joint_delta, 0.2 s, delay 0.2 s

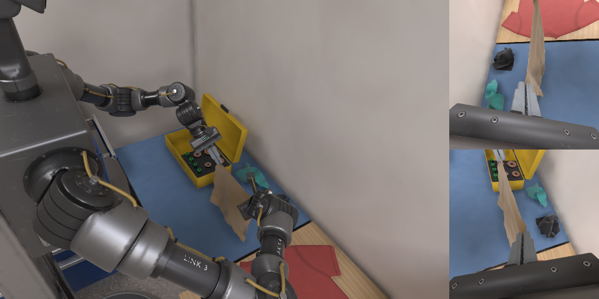R joints 49 41 -66 100 -45 -15 34, 553 -131 246, 33 61 -72, 94 -12 33, 2. L joints 42 26 -43 95 -71 -29 23, 558 97 247, 28 -53 -80, -93 7 -37, 2. Torso joints 931. Base. Camera 88 -672 1072, 41 64 -65, 85 -52 3

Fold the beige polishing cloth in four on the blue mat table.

R510509507522488500520504 L521519477526507522536498 B500500500
